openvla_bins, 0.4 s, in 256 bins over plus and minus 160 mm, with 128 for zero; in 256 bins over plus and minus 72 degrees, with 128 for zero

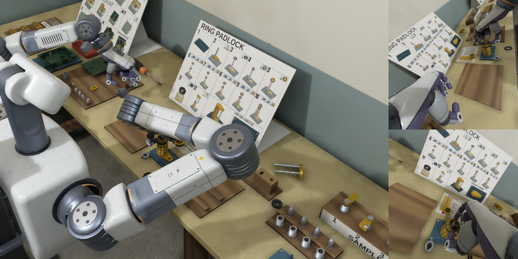R -97 34 1340, -9 66 74, 83 -36 42, 17, tips 17 24 107, 17 68 108, 7 44 63, -10 42 56, -22 42 51. L -238 -143 1481, -3 86 51, -100 -6 5, 22, tips 17 -21 106, 17 -73 107, 6 -43 74, -10 -40 66, -21 -39 59. Base. Camera 952, 1 -77 -64

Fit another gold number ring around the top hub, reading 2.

128 130 130 128 128 128 4 128 128 128 128 128 128 128 128 128 128 128 128 128 128 128 128 128 128 128 128 128 58 128 128 128 128 128 128 128 128 128 128 128 128 128 128 128 128 128 128
